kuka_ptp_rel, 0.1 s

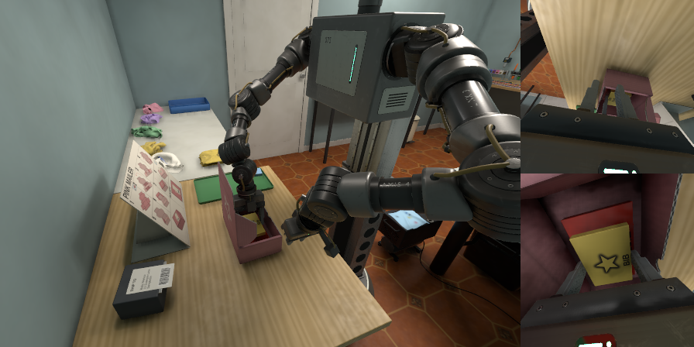R joints 58 -5 -95 60 -61 -21 58, 457 66 50, -1 18 -98, -100 0 1, 79. L joints 58 58 -92 114 -49 -10 45, 381 263 143, 0 -42 -91, 100 0 0, 30. Torso joints 905. Base. Camera 645 684 667, -29 -80 -53, -94 35 0

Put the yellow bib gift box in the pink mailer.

R: PTP_REL {A1 -0.28, A2 -0.11, A3 -0.23, A4 -0.74, A5 0.51, A6 0.20, A7 -0.61}
R: GRIP(77.3)
L: PTP_REL {A1 0.00, A2 0.01, A3 0.00, A4 -0.04, A5 0.01, A6 0.05, A7 -0.04}
